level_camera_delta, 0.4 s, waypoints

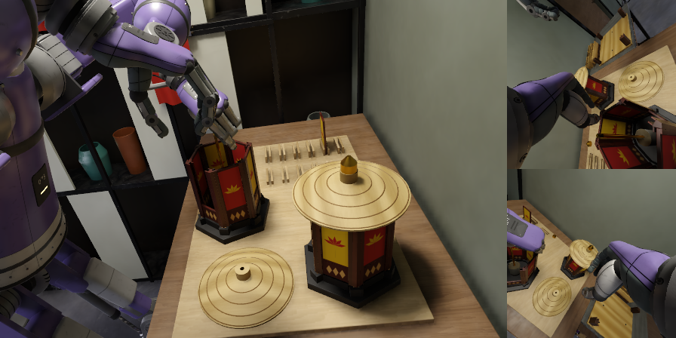R -127 190 427, 0 100 0, 98 0 18, 34, tips 15 22 124, 21 72 125, 4 71 125, -12 72 122. L -99 324 614, 34 93 13, -51 6 86, 7, tips 15 -31 124, 15 -63 126, 7 -44 74, -10 -40 66. Base. Camera 564, -8 54 84, 99 15 0

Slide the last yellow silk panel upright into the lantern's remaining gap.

R500500500500500500501t500500500m500500500r500500500 L597509627503450502499t500500500i500500500m500501499r500500500 B500500500
